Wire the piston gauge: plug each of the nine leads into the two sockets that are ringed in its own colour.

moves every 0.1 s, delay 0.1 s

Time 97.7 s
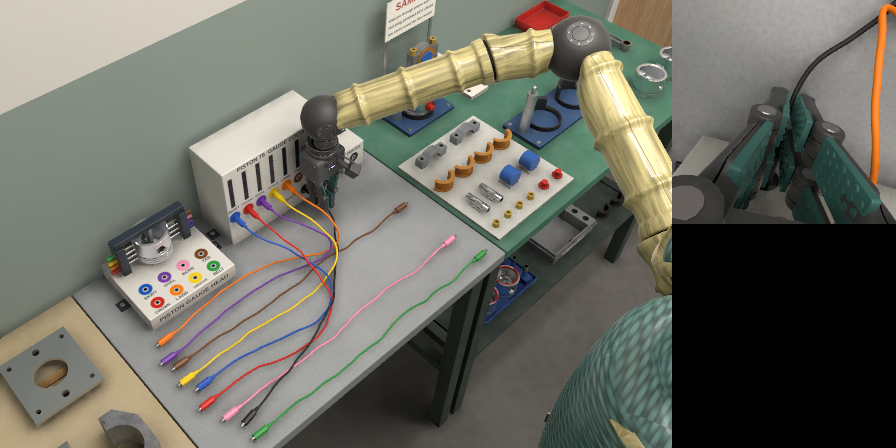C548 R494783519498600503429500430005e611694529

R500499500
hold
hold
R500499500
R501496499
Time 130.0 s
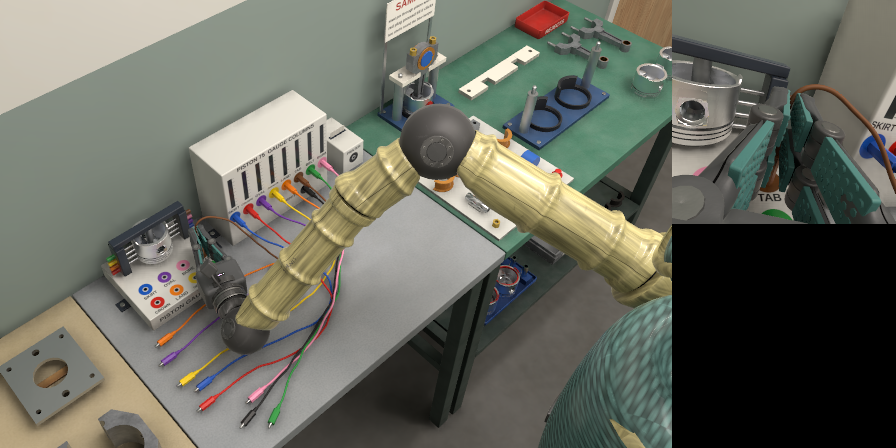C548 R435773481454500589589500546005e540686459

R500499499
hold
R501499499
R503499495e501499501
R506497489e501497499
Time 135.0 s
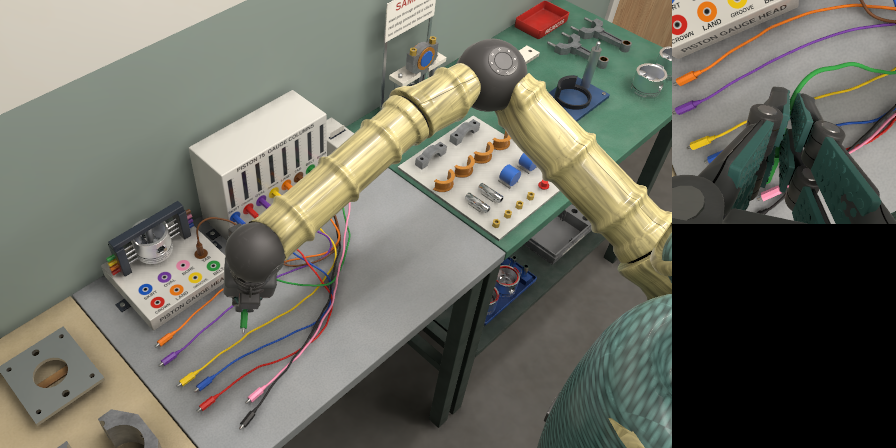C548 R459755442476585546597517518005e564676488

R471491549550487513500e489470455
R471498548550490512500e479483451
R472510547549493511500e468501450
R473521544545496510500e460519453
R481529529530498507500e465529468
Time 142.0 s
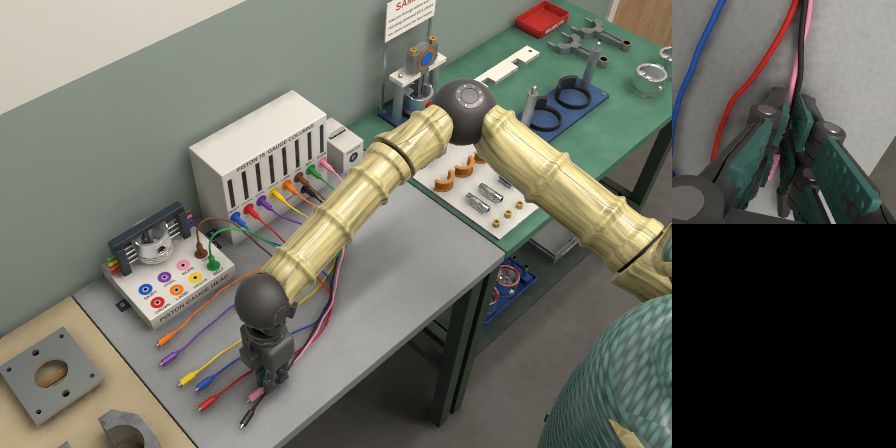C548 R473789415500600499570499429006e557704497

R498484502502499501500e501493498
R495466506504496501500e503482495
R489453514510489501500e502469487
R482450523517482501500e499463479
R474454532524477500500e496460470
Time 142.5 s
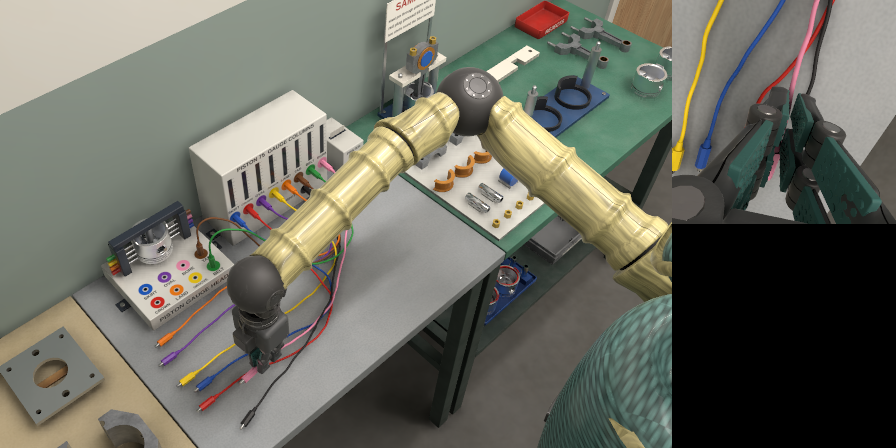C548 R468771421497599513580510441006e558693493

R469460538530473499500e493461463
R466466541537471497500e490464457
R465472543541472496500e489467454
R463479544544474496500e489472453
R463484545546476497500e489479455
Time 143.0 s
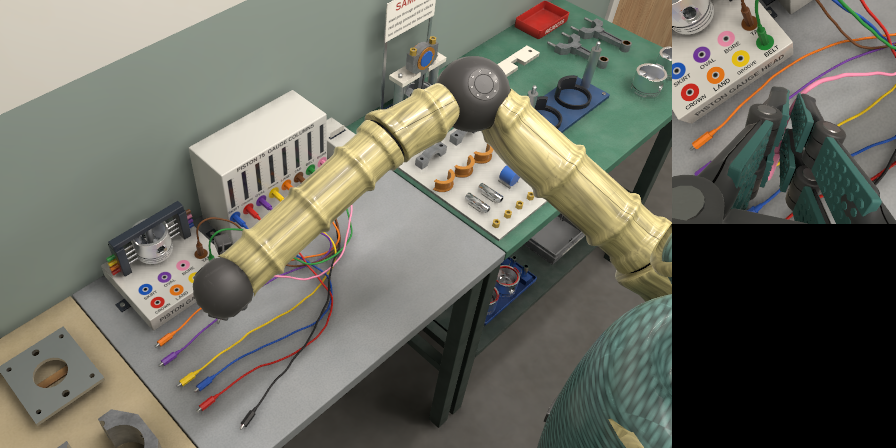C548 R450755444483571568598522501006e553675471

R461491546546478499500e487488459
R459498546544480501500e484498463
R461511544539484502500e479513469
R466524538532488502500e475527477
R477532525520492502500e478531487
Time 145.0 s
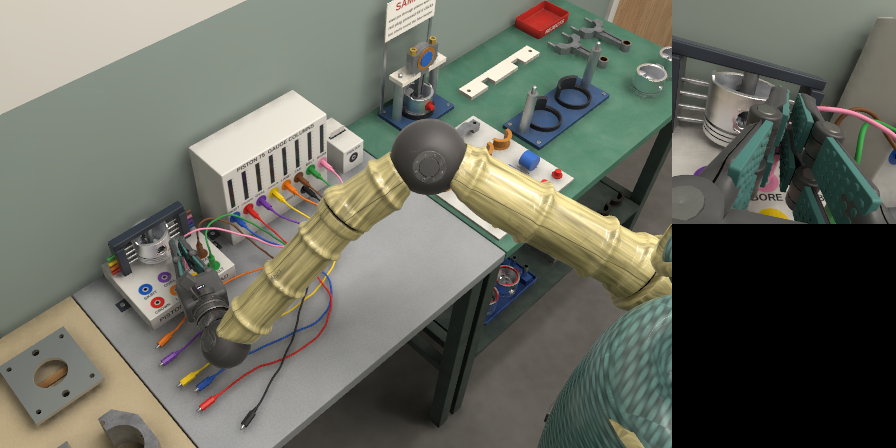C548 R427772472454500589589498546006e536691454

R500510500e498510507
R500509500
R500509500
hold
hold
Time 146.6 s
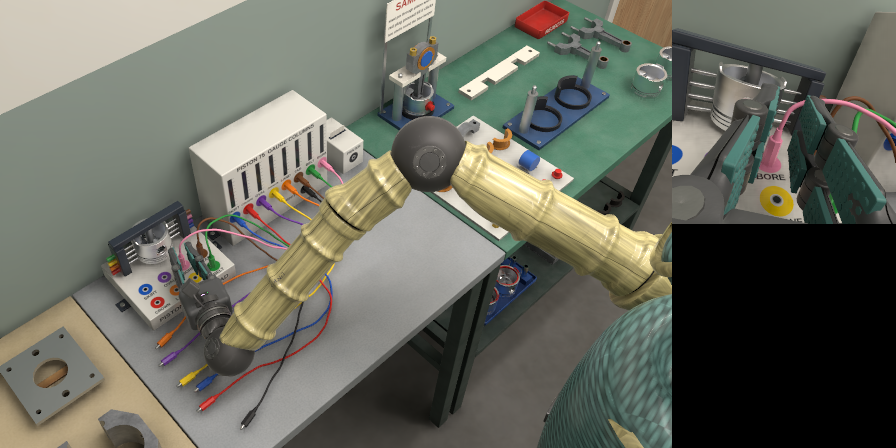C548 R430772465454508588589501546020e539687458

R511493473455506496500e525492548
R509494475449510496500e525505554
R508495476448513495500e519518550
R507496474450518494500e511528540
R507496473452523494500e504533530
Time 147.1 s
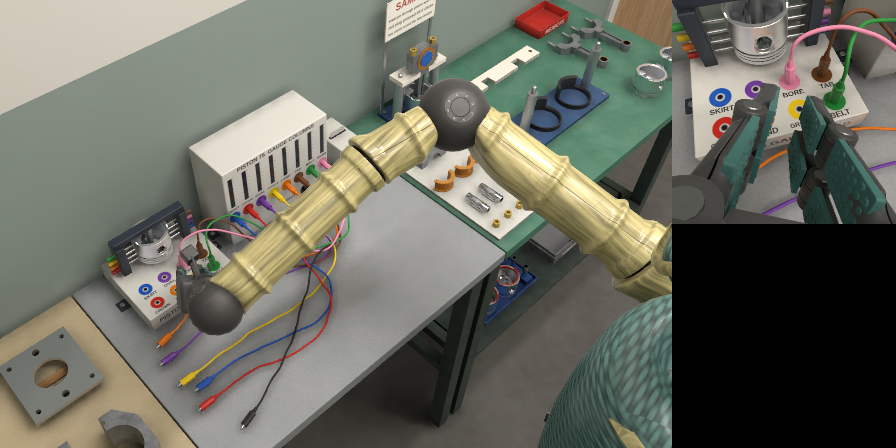C548 R435768450470576558595525517020e550692481

R508497469456530493500e498534518
R509499465462536493500e494531509
R509509458471541494500e491526501
R509520457481542495500e490521496
R507530468490530497500e492519497
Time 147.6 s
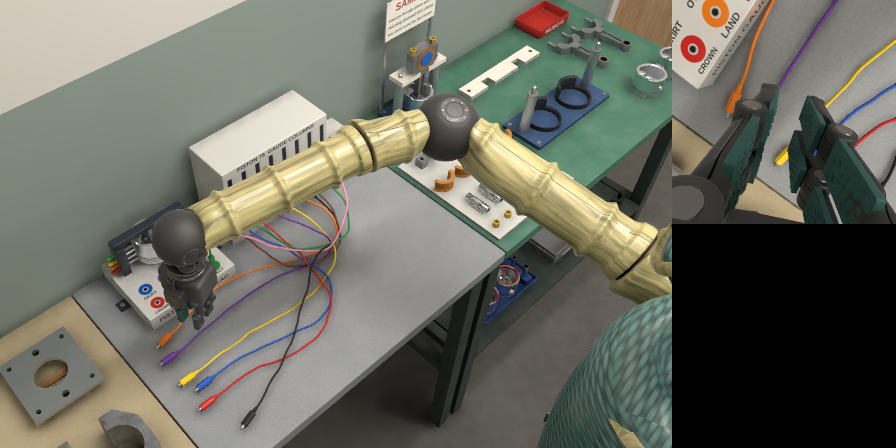C548 R440769431497600504582505443020e547707485

R503532483496515499500e495516499
R501521494e497511500
hold
R501499500500500500500
hold
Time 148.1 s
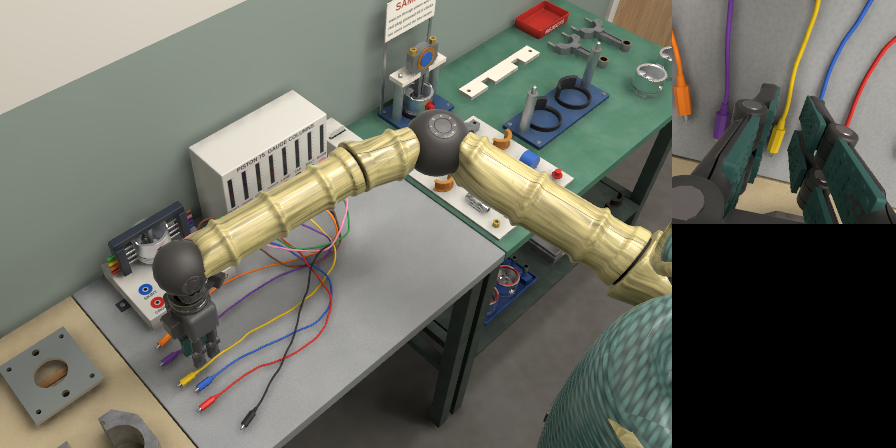C548 R441779424499600499568500427020e545711485

R500501500500500500493
R500505499500501500500
R501509499
R502511499
R502512498500501500500
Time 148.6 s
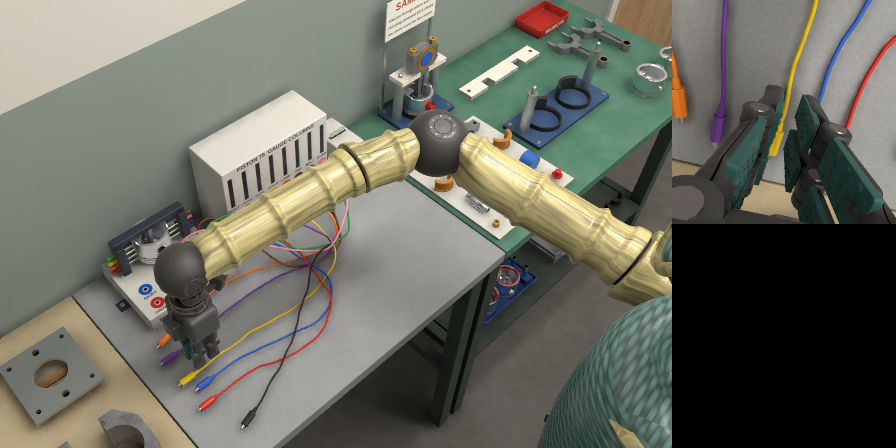C548 R441782423499600499568500426013e545712485

R502512498
R501512499e498509501
R500512500
R500511500
R500508500
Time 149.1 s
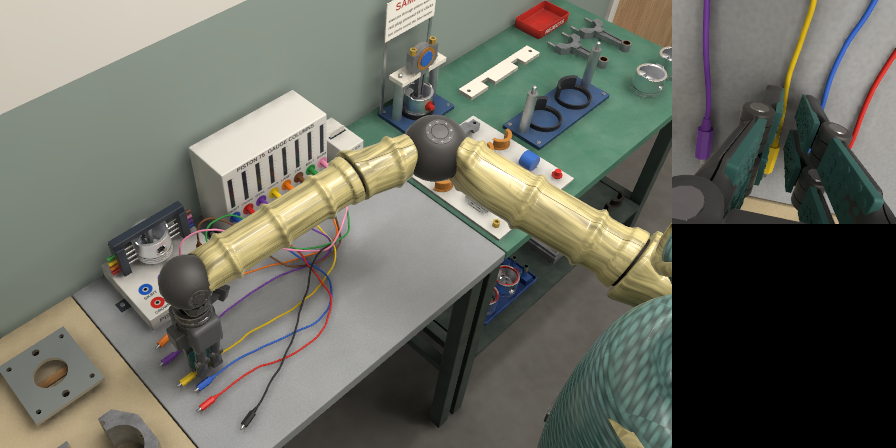C548 R442788423499600499567500426013e544716486

R500506500500500500487
hold
hold
R501501499
hold
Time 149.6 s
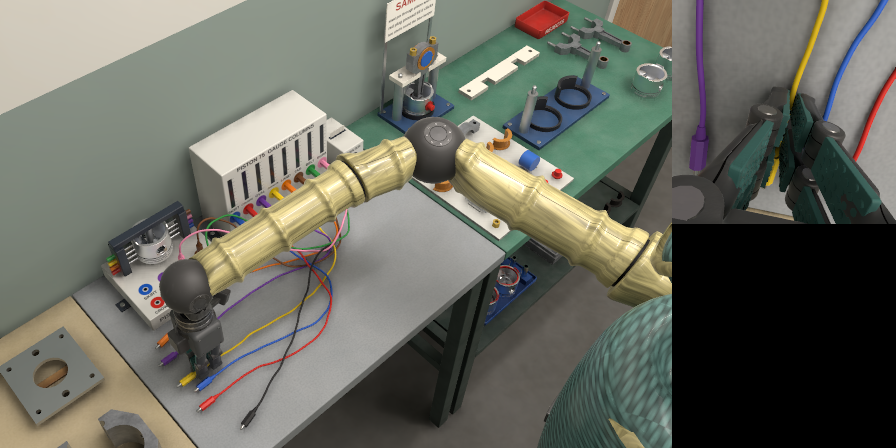C548 R442790423499600499567500426005e544716486

hold
hold
R500484502503498500500e500491497
R499466505509494501500e500474490
R498452511522485502500e498453476
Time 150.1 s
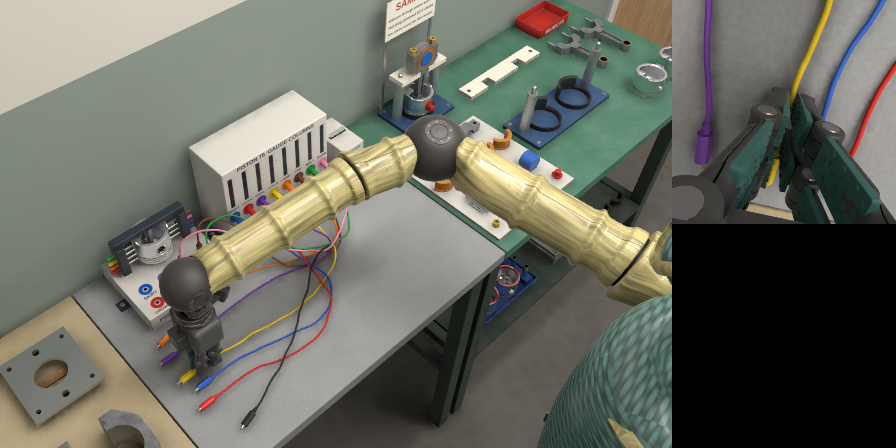C548 R442783424498600504570504429005e545711484

R497450517535476502500e497442463
R495453522542473500500e498442457
R495460526544473497500e500449457
R494465531545473495500e503455460
R493468535545474494500e505460464
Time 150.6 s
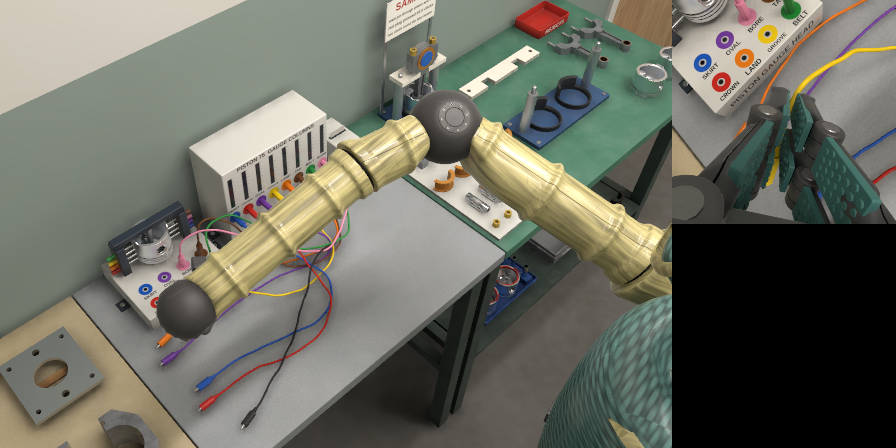C548 R440761437483572567593534487005e544683464

R491473541546475493500e506466469
R490482546546477492500e504475472
R489502548543481493500e496491475
R488520545538485494500e487509480
R491531530525491496500e484527499
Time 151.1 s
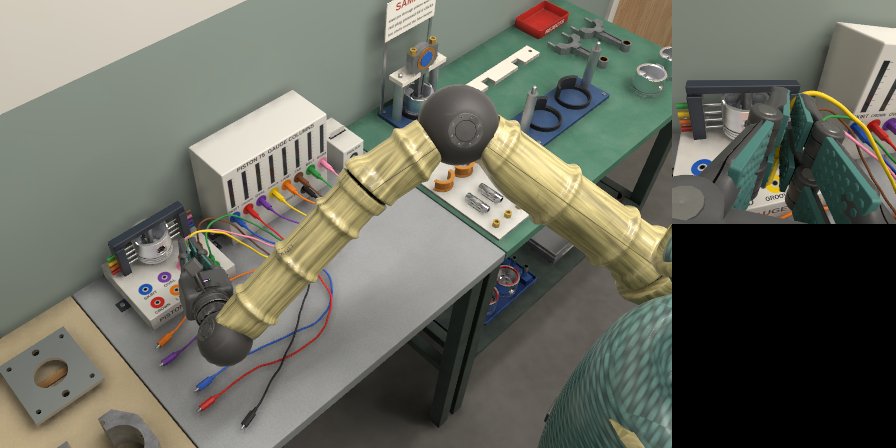C548 R434757462457510590590506543005e543674450

R496533514512496498500e486532511
R499521506e492520507
Re497506501
R500500499500500500500
R501500500
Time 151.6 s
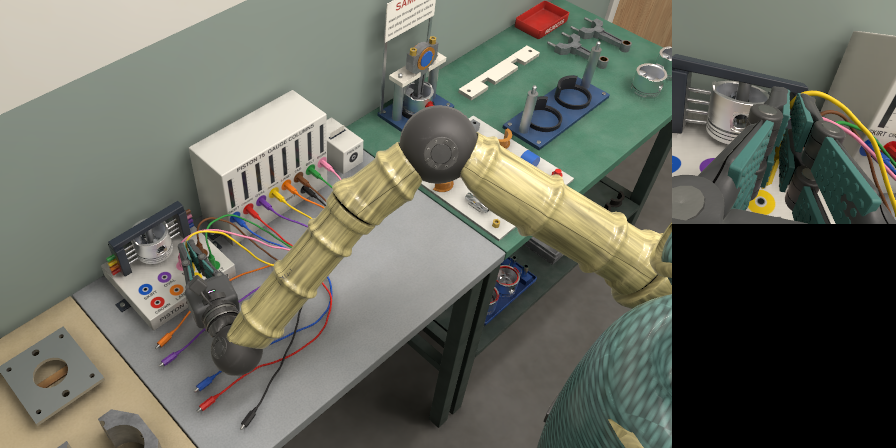C548 R433766465454502589589500546005e539683453

hold
R500500500
R501502500
R502506501
R501508501
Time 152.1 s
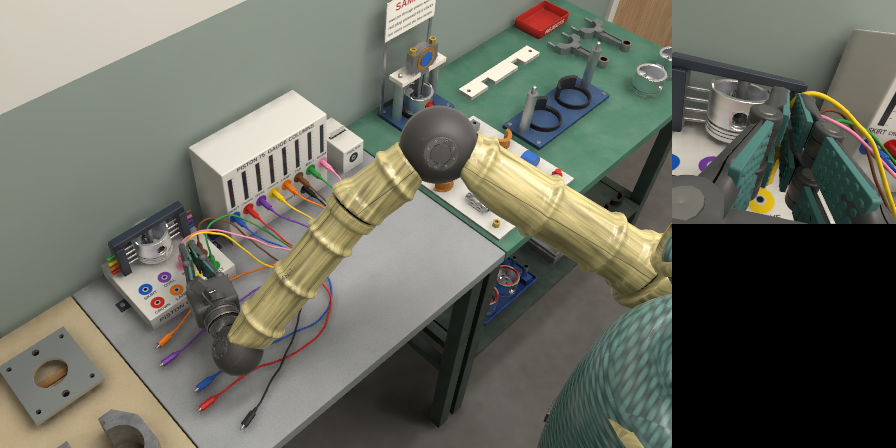C548 R434767466454502589589500546005e539683453

R500508500
R500507500e498506502
R501506500e498506503
R501506501
R500507500
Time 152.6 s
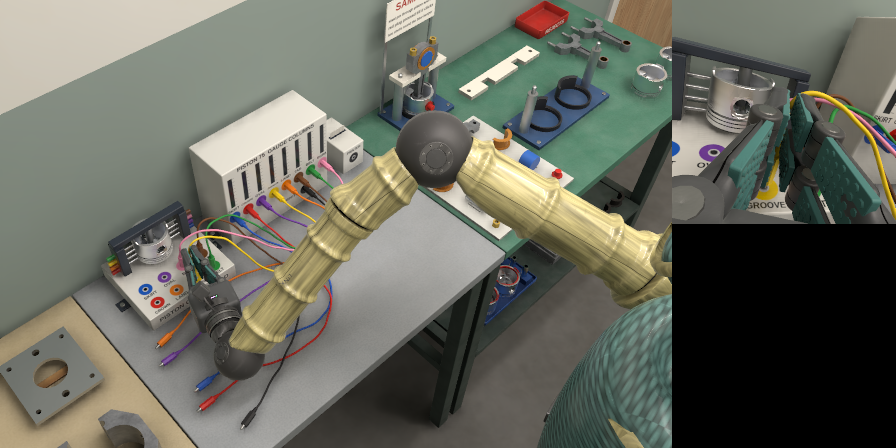C548 R434771466454501589589500546005e538686453

R500508500
R500510500500500499500
R500511500
R500511500
hold
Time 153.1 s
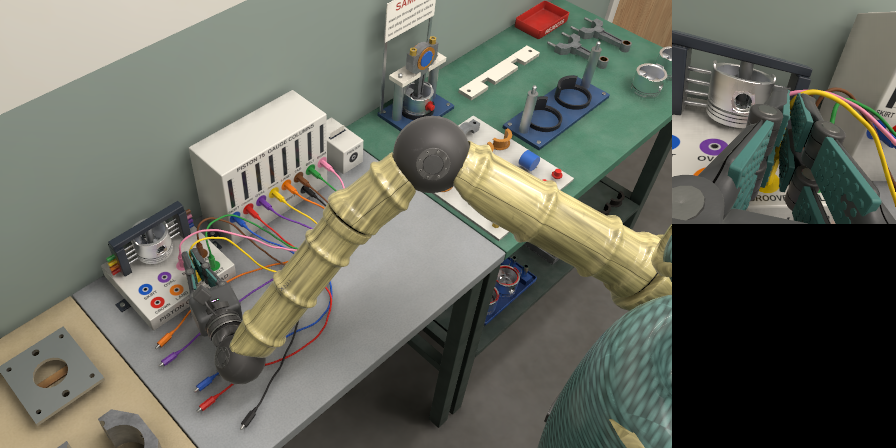C548 R434773465454500589589500546005e537688452

hold
R500505500
R500502500498500498514
R500501500e502499505
hold
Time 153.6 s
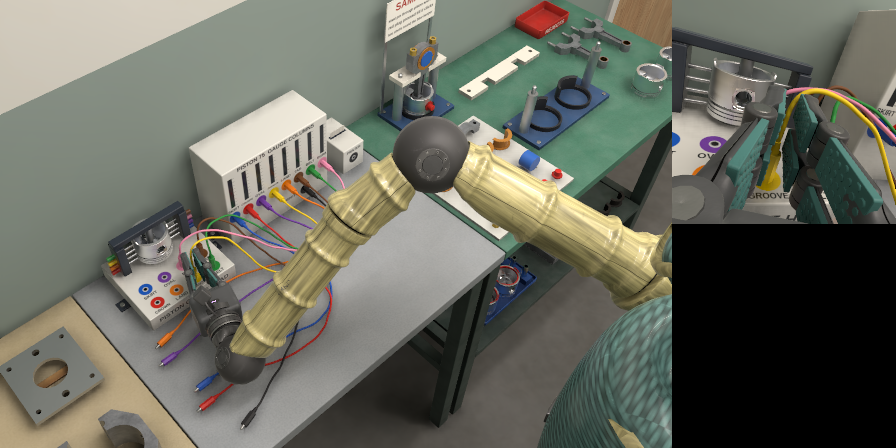C548 R434773466454501589589499546020e537687453

hold
R501499499
R503499495
R506497489499500500500
R508494481494500500500
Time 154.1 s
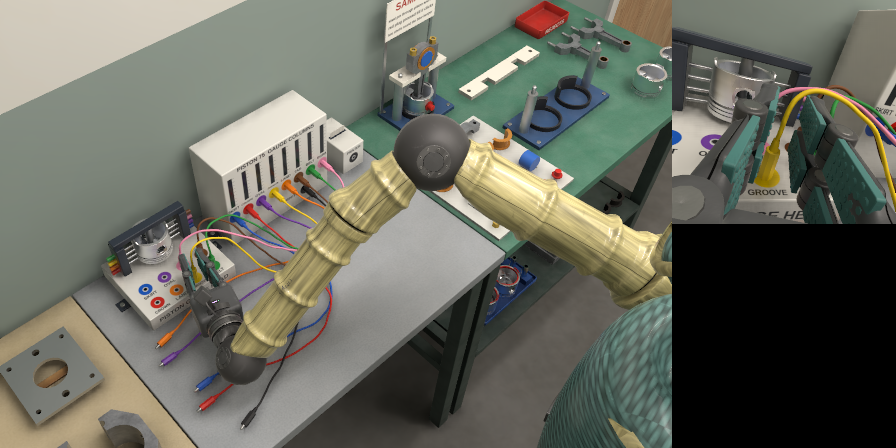C548 R435772463454502589589500546020e538686452

R508493477486501499500e510489512
R506495479470503497500e518492536
R503499484456505496500e524498555
R501499486450509496500e523510559
R500500486449513495500e518523555
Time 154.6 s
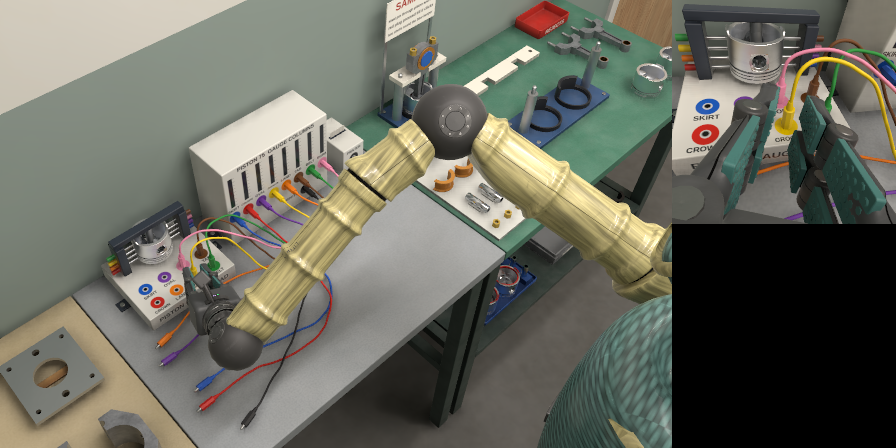C548 R438770452462555574593521531020e547684471

R498500485451517494500e511532545
R497500485453522494500e504537533
R496501483457528493500e497540520
R495502481462533493500e492537509
R492506478470539494500e487531497
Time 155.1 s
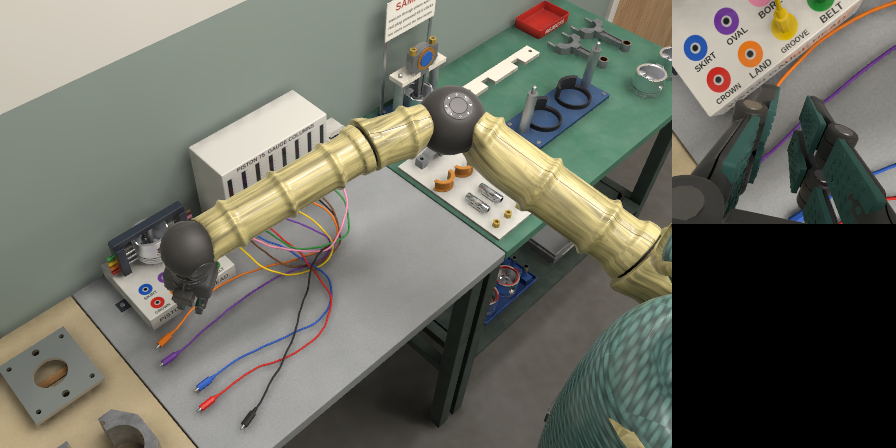C548 R436770443491598517594514468020e548703486

R490512477479542495500e485525490
R491521481489532497500e487521490
R493526488496517499500e491517493
R497518494499507500500
hold
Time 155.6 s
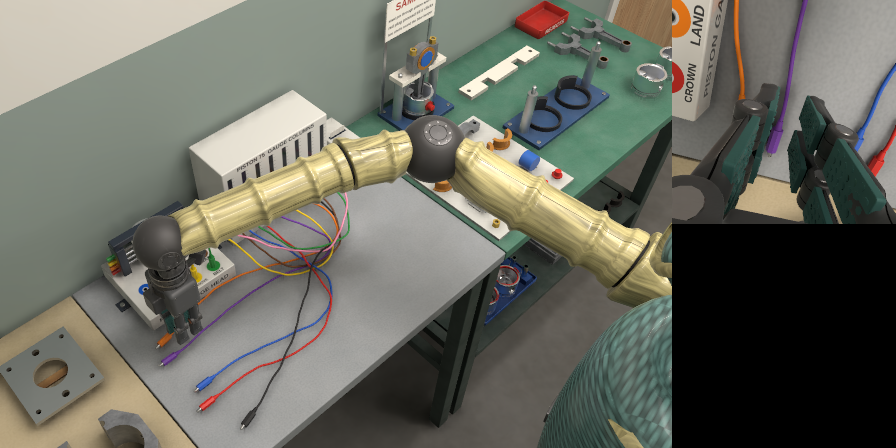C548 R432779435500600499568499426020e543713482

hold
R500500501
hold
hold
R501508498
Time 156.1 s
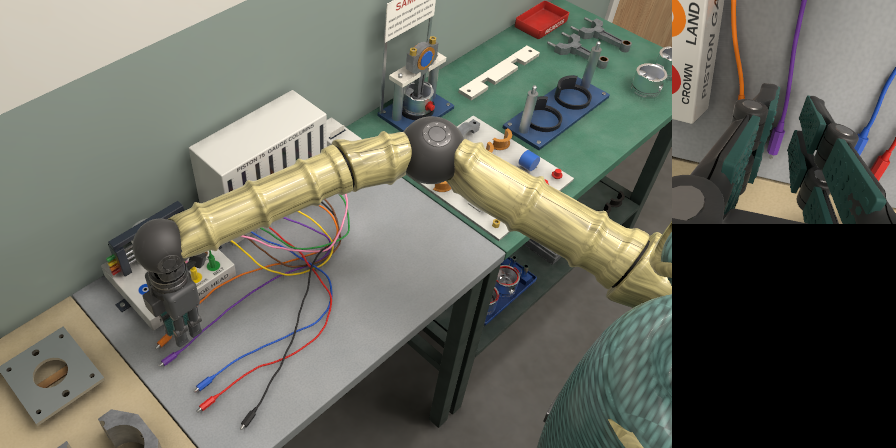C548 R432779435499600499568500426020e543713482

R500516497500499500500
R500518498
R500515499e499510502
R500512500
R500512500
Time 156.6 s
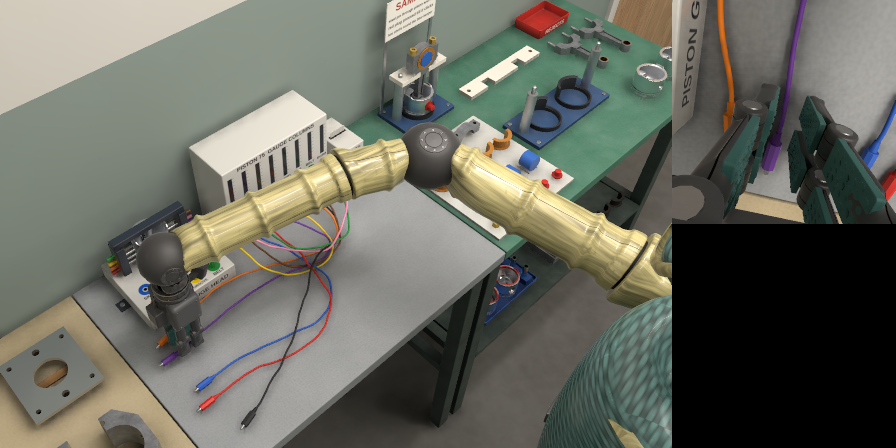C548 R432787434499600499568500427020e542717482

R500510499
R500506499
R500502500
R500501500500500500490
R500501501500500500490
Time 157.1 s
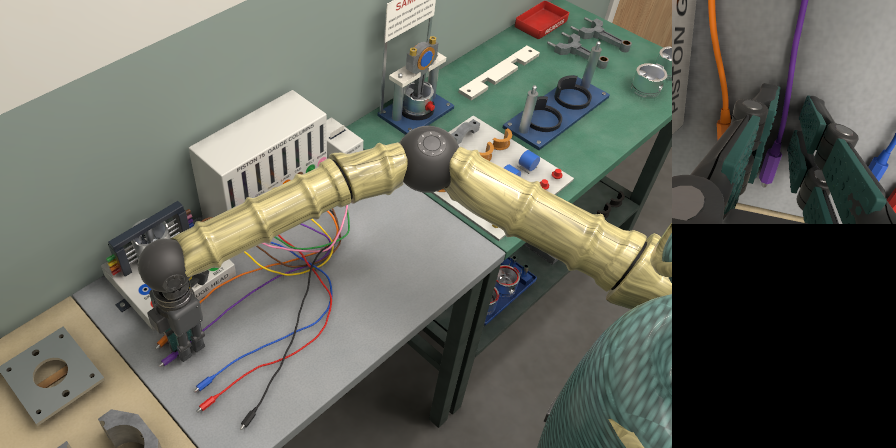C548 R432790434499600499568500427019e541718482

R500501500500500500490
R501501500500500500495
R500501500500500500492
hold
R500500500
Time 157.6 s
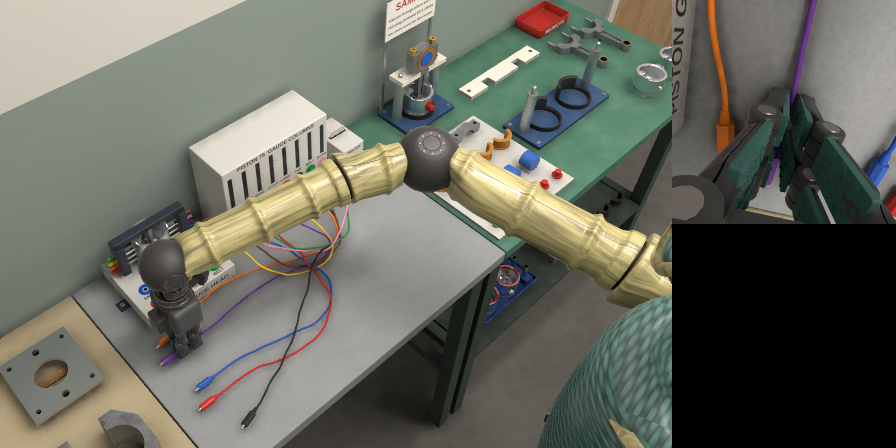C548 R432790434499600499568499427006e542718482

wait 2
R500484501504498501500e501490498
R499466504509494501500e501476492
R498455507522485502500e497458477
R496454511535477502500e496447464
R493456514541473500500e496447458
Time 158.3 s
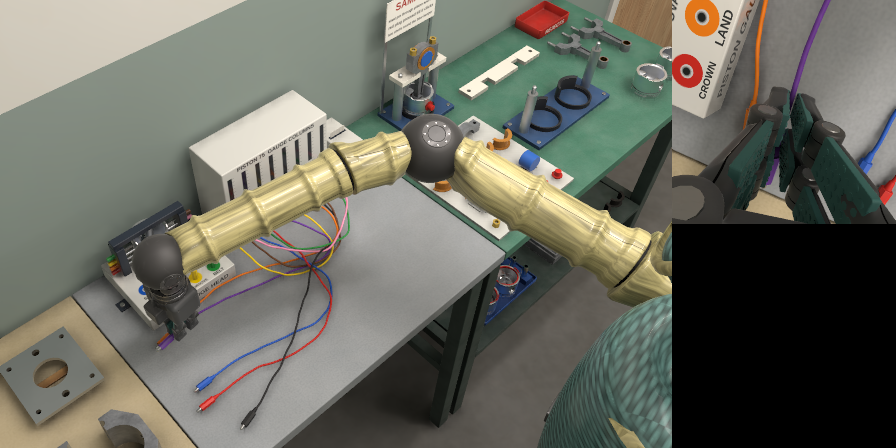C548 R431774437494596529582521447006e541702474

R492460518543473498500e498453458
R491465522544474496500e499460459
R489467525544475494500e501465462
R486471530545476493500e502471466
R484479535545478493500e500480470
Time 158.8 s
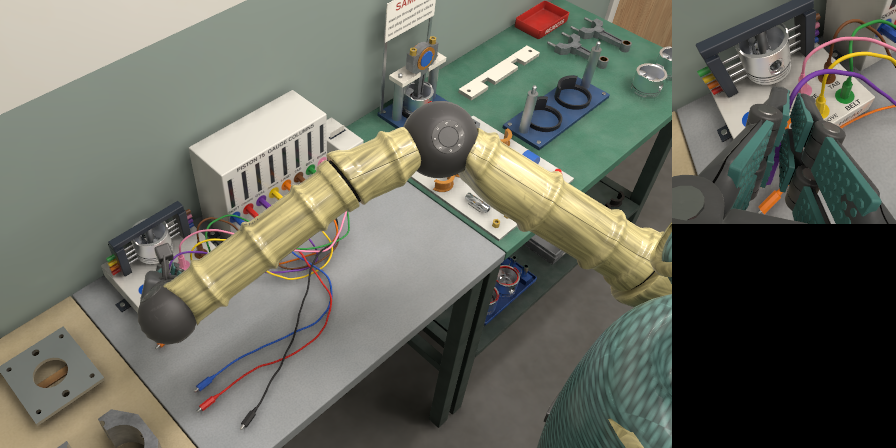C548 R425755451472549583595528516006e541681453

R482500538544481493500e493498473
R482520536540484494500e485516478
R487532524526490496500e484531497
R494532510512496498500e488536515
R499521504e493525515
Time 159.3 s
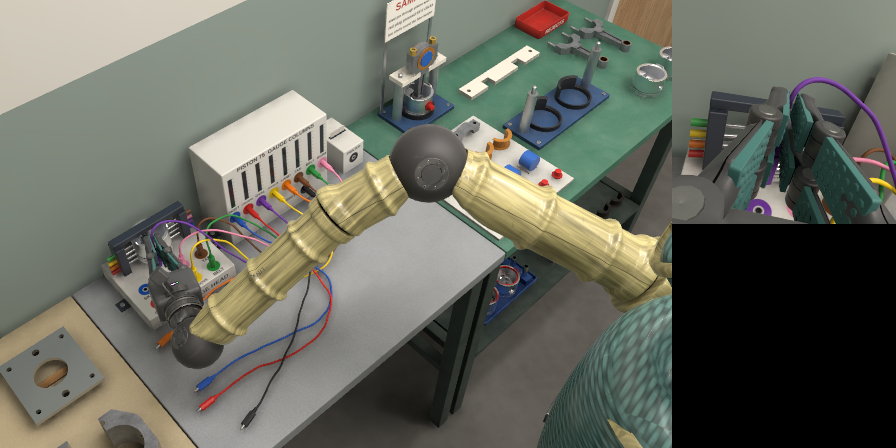C548 R418764466454502589589500546006e535690449

hold
R500500499
hold
hold
hold
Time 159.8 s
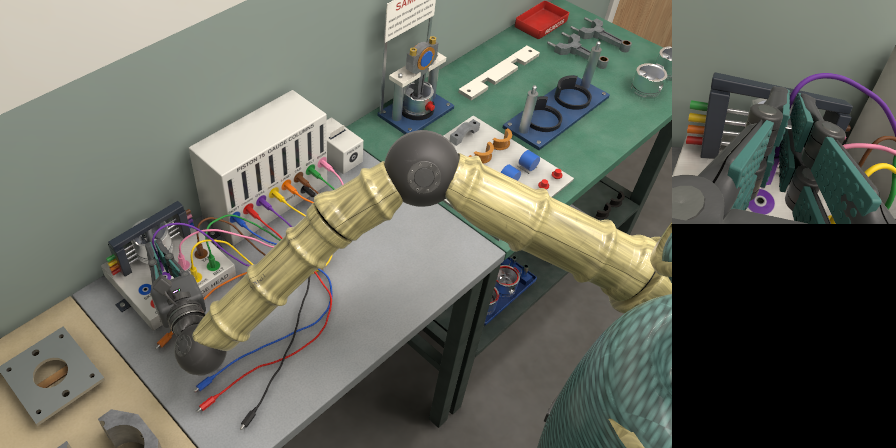C548 R418766466454502589589499546006e534693450

R501502500501500500500
R502505501501500499500
R501507501
R500508500
R500508500
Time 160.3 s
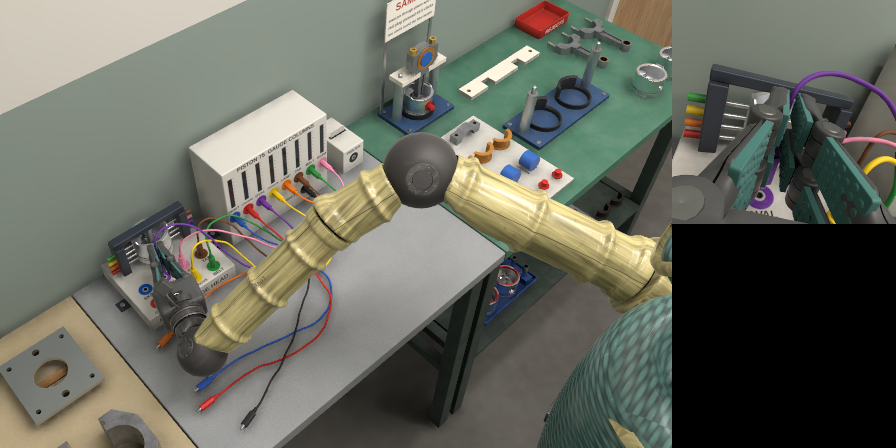C548 R418769466454501589589498546006e533694450

R500506500
R500505500
R501506499e499505502
R500508499e499506503
R500510499
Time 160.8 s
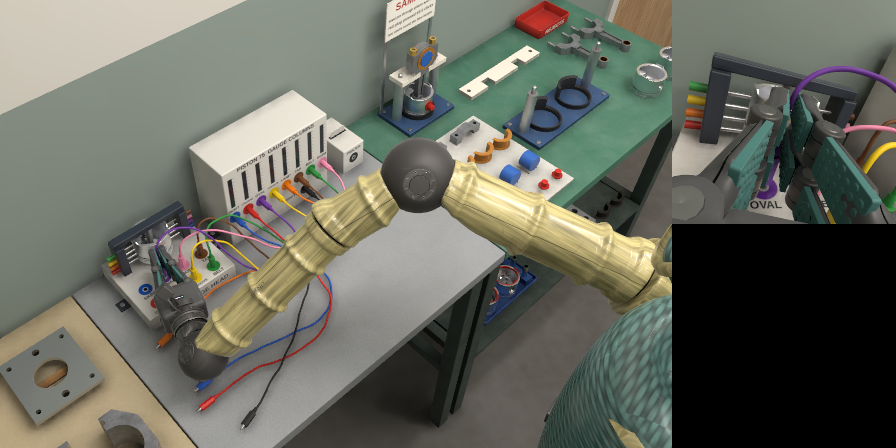C548 R418771466454500589589499546006e532696450

R500512499
R500513499
R500513500499499498500
hold
hold
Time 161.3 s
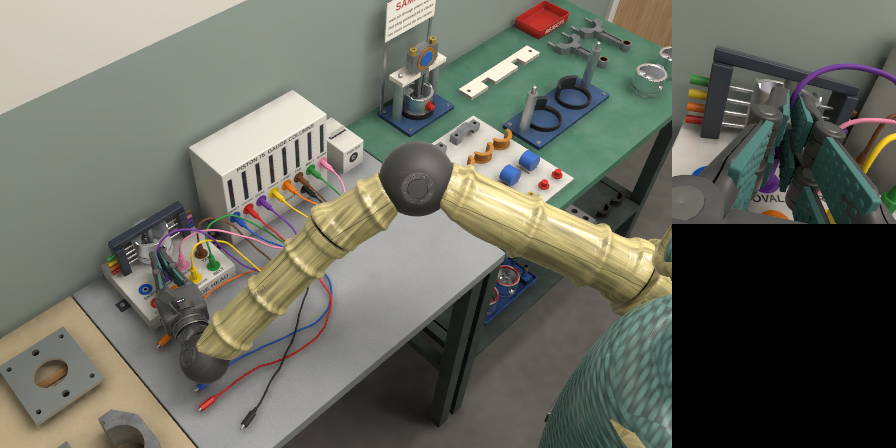C548 R418773466453499589589498546006e532697449

R500505500
R500502500498500498514
R500501500
hold
hold
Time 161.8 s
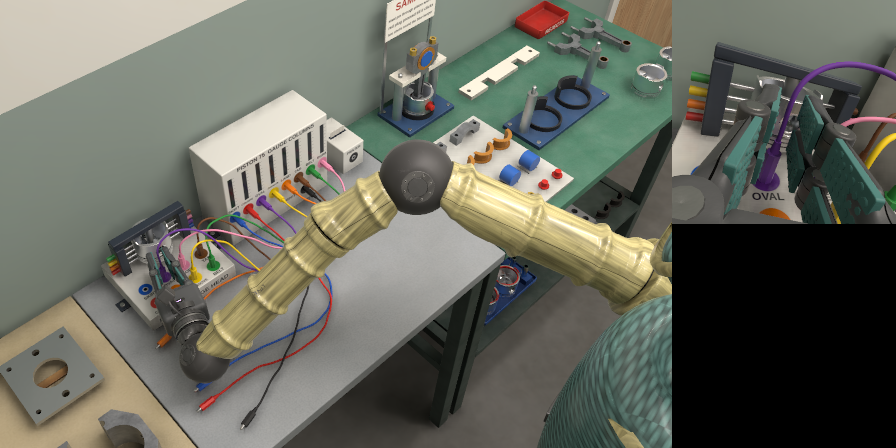C548 R418773466453501589588498547020e532697449

R501499498
R503498494
R506497490499500500500e501496500
R508496484493499500500e505491506
R510495482485498500500e511485516
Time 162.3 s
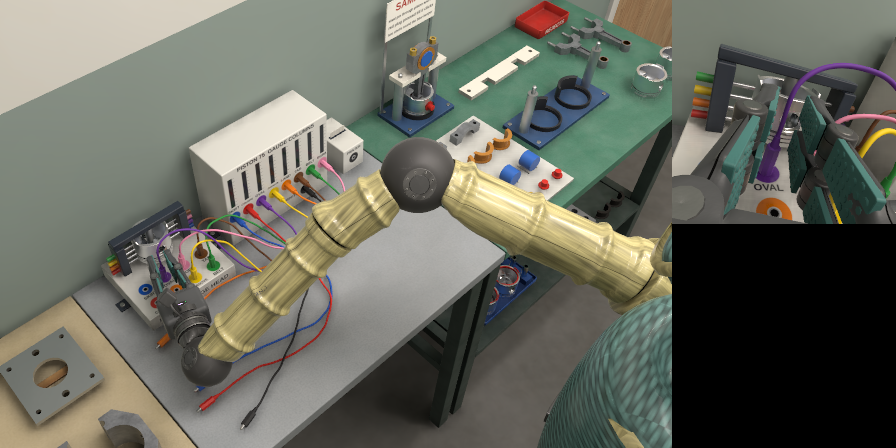C548 R421772462453505588588500547020e534694450

R508497486470497500500e521483539
R505500491456497499500e529489561
R503501494449499498500e532501570
R503501493448503495500e528516565
R502501492450509491500e519528551
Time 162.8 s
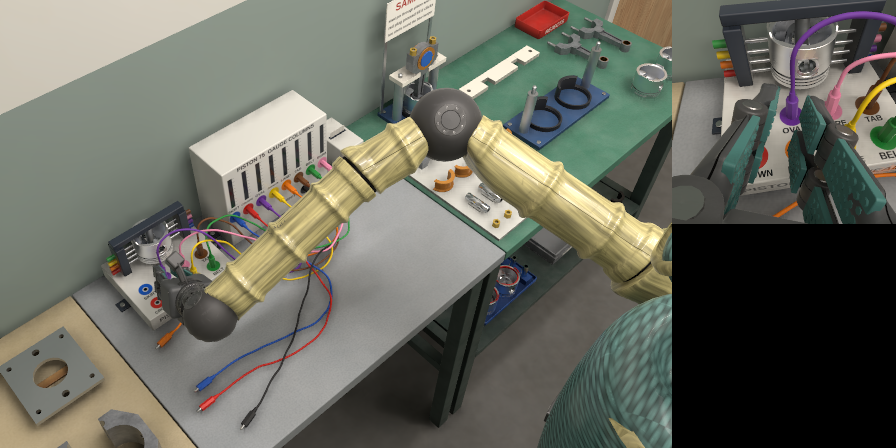C548 R424771455454566559589532534020e548692478

R503501492452515488500e508536535
R504501491457522484500e496538515
R505502489463528481500e486535497
R504504486471536484500e482526486
R503508485480541487500e484519483
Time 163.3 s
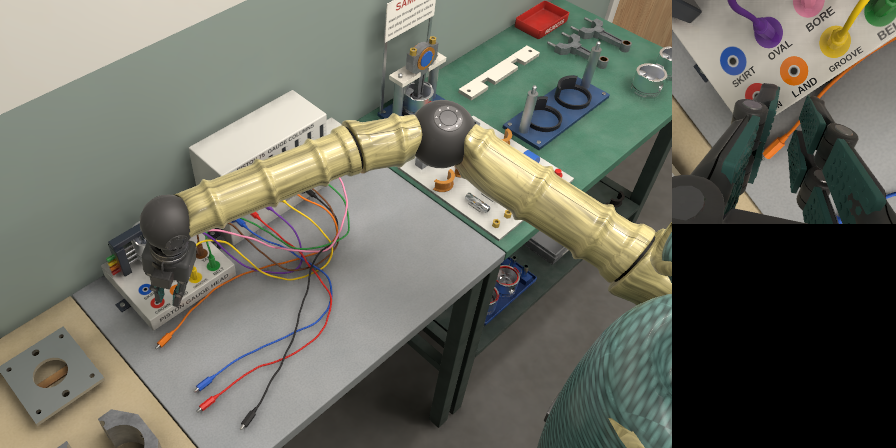C548 R425772449490599507594512468020e545709484

R502516488489531491500e488518488
R500523492496517496500
R500517497499507499500
hold
R501499500
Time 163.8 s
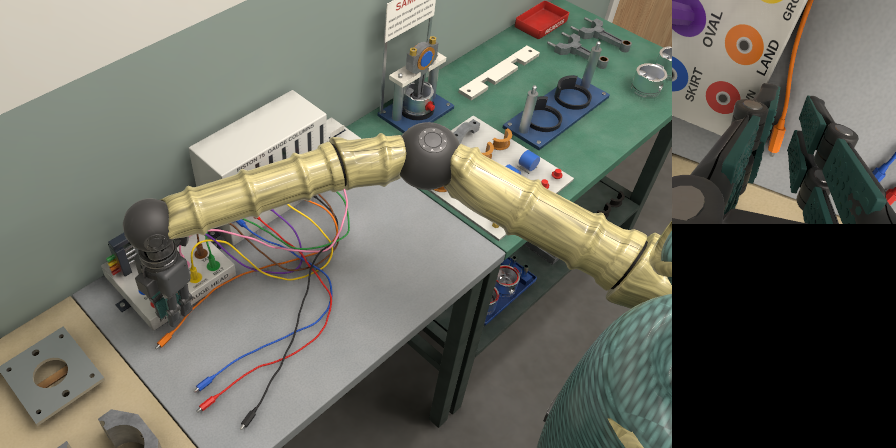C548 R426779446499600498580499440020e541715481

hold
R500502500
R501508500501499500500
R502515499501498500500
R501517499500498500500
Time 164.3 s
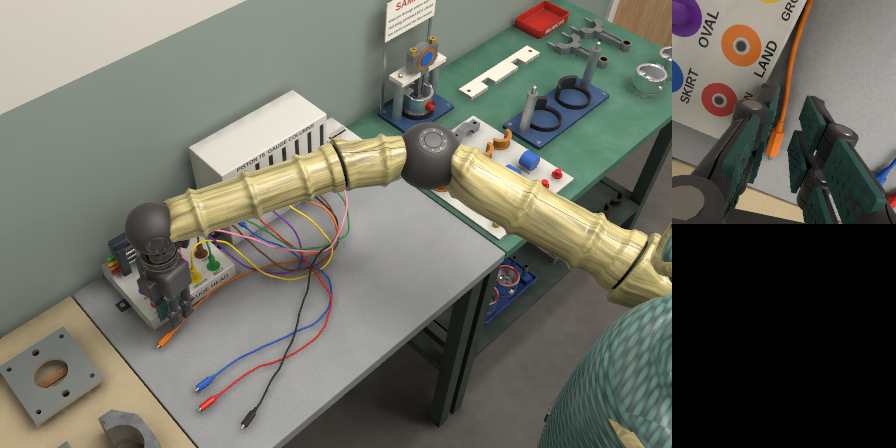C548 R426782445499600499581500441020e541716481

R501518499
R500518500e500512503
R500513500
R500512501
R499508502
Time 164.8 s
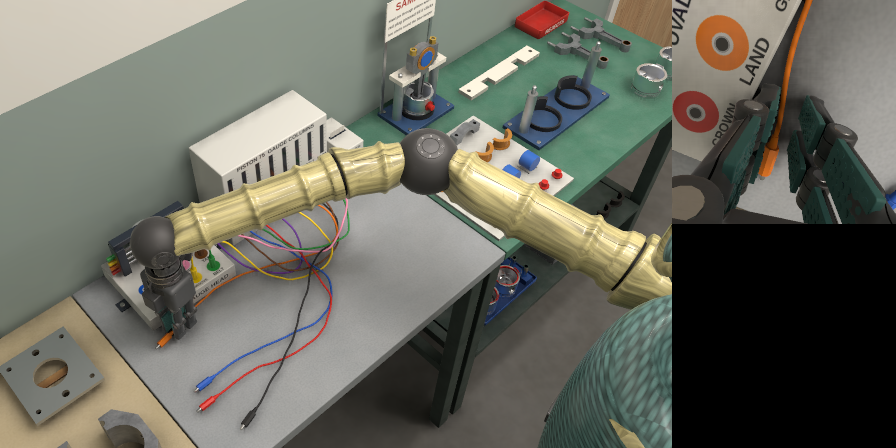C548 R427789444499600499581500442019e541720482

hold
R499502502499500500481
hold
R499501502
hold
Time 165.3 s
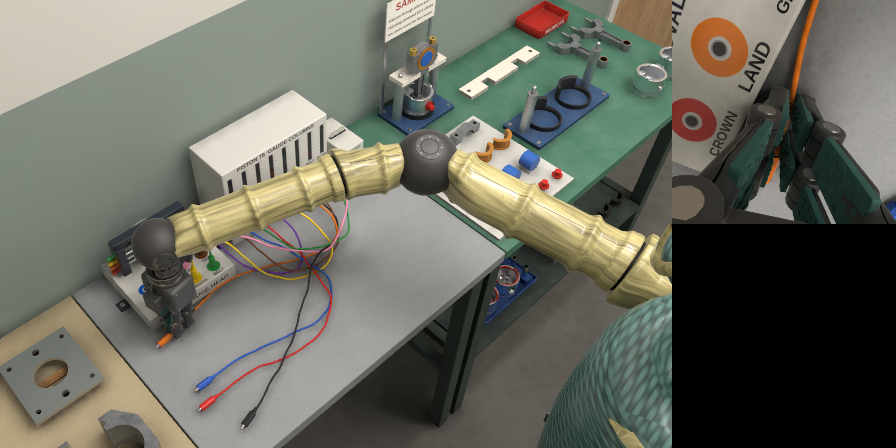C548 R427790445499600498581500442006e541720482

hold
hold
R500485500504498501500
R500470501510495501500e501476492
R500460502522488502500e498462481
R500462503534481502500e497452470
